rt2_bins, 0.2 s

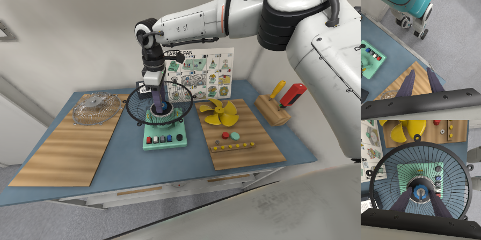R 544 -44 177, 1 0 -100, -94 35 0, 60. L 300 319 313, 0 0 -100, -64 77 0, 40. Base. Head -15 50. Camera 144 -21 534, 62 -17 -76, -27 -96 0

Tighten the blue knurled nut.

0 128 128 128 128 128 131 135 128 128 128 128 128 128 175 128 128 128 128 128
